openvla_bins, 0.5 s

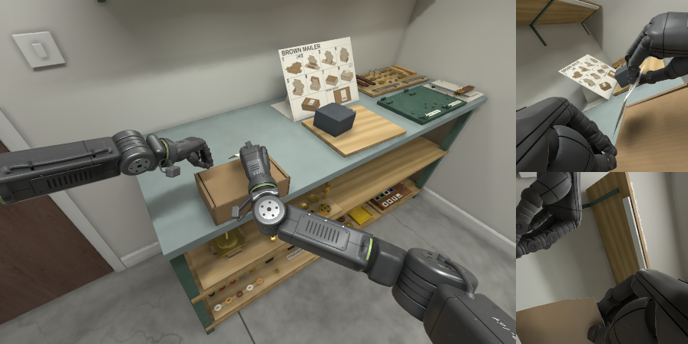R -21 -51 626, 0 -35 94, -33 -88 -33, 0, tips 13 35 104, 20 45 105, 5 42 105, -8 36 47, -18 35 43. L -133 -21 633, 34 52 78, -47 81 -34, 0, tips 12 -35 104, 18 -42 105, 3 -41 105, -10 -42 102, -23 -44 92. Base. Head 5 42. Camera 548, 0 -74 -67

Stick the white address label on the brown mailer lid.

128 128 128 128 128 128 0 128 128 128 128 128 128 128 128 128 128 128 128 128 128 128 137 123 136 126 126 125 0 128 128 128 128 128 128 128 128 128 128 128 128 128 128 128 128 128 128 128 128
